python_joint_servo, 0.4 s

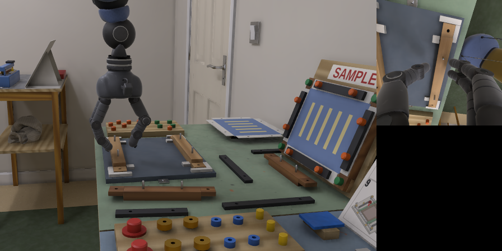R joints 112 13 -110 118 -66 12 -5, 589 79 67, 0 1 -100, -94 -33 0, 43, tips 0 -33 176, 15 32 178, -15 32 179. Torso joints 624. Base. Camera 732 -895 339, 3 97 -23, 100 -2 3
arm.servo_j([1.959, 0.225, -1.924, 2.058, -1.155, 0.214, -0.096])
arm.gripper.move(0.043)
arm.move_thumb(0.000, -0.033, 0.176)
arm.move_index(0.015, 0.032, 0.178)
arm.move_middle(-0.015, 0.032, 0.179)
torso.move(0.624)
base.move(0.000, 0.000, 0.000)

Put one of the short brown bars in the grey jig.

arm.servo_j([1.998, 0.294, -1.990, 2.050, -1.130, 0.242, -0.497])
torso.move(0.625)
